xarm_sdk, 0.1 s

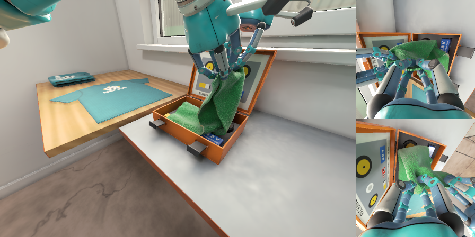R 499 -139 214, -7 23 -97, -30 92 24, 0, tips 0 -4 122, 13 0 125, 0 10 124, -7 0 125. L 433 -93 206, 36 -49 -79, -93 -12 -35, 8, tips 0 10 123, 8 0 123, 0 -12 125, -8 0 123. Base. Head 0 33. Camera 167 0 261, 84 0 -55, 0 -100 0
right.set_servo_cartesian([499.3, -139.4, 213.6, 165.9, 0.4, -162.0])
right.set_gripper_position(0)
right.move_thumb(0.0, -3.6, 122.4)
right.move_index(13.4, 0.0, 124.7)
right.move_middle(0.0, 9.8, 123.5)
right.move_ring(-6.6, 0.0, 124.5)
left.set_servo_cartesian([433.2, -92.6, 206.3, -156.1, -29.8, -95.1])
left.set_gripper_position(57)
left.move_thumb(0.0, 9.8, 123.2)
left.move_index(8.0, 0.0, 123.2)
left.move_middle(0.0, -12.0, 124.7)
left.move_ring(-8.4, 0.0, 123.2)
base.move(0.0, 0.0, 0.0)
head.move(0.1, 33.0)

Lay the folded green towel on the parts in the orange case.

right.set_servo_cartesian([502.9, -142.0, 213.2, 166.3, 0.7, -162.7])
right.move_thumb(0.0, 21.5, 101.2)
right.move_index(-27.7, 0.0, 88.9)
right.move_middle(0.0, -28.7, 89.3)
right.move_ring(30.1, 0.0, 87.1)
left.set_servo_cartesian([428.7, -94.0, 208.1, -157.2, -29.6, -94.1])
left.set_gripper_position(0)
left.move_thumb(0.0, -17.2, 102.2)
left.move_index(-27.8, 0.0, 89.2)
left.move_middle(0.0, 28.4, 89.3)
left.move_ring(28.5, 0.0, 89.6)
base.move(-0.3, 0.0, 0.0)
head.move(0.2, 33.0)
